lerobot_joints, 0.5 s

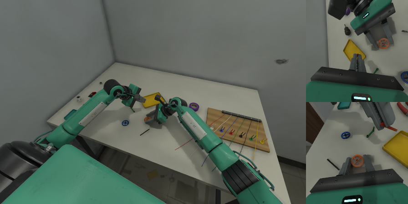R joints 49 -10 -61 59 -100 66 -62, 540 285 835, -26 72 -65, 94 34 0, 41. L joints 9 44 -4 117 -126 70 -82, 586 339 923, 62 -33 -71, -72 13 -68, 3. Torso joints 654. Camera 127 40 1448, 63 32 -70, 46 -89 0
{"right_j1.pos": 48.9, "right_j2.pos": -9.9, "right_j3.pos": -60.6, "right_j4.pos": 58.7, "right_j5.pos": -100.5, "right_j6.pos": 66.3, "right_j7.pos": -62.5, "right_grip.pos": 37, "left_j1.pos": 8.9, "left_j2.pos": 44.5, "left_j3.pos": -4.3, "left_j4.pos": 116.9, "left_j5.pos": -126.2, "left_j6.pos": 69.7, "left_j7.pos": -81.8, "left_grip.pos": 3, "t1.pos": 654.4}

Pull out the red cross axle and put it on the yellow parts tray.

{"right_j1.pos": 48.9, "right_j2.pos": -9.9, "right_j3.pos": -60.7, "right_j4.pos": 58.7, "right_j5.pos": -100.5, "right_j6.pos": 66.2, "right_j7.pos": -62.5, "right_grip.pos": 1, "left_j1.pos": 20.2, "left_j2.pos": 51.6, "left_j3.pos": -19.6, "left_j4.pos": 110.3, "left_j5.pos": -129.3, "left_j6.pos": 65.4, "left_j7.pos": -119.9, "left_grip.pos": 0, "t1.pos": 655.2}
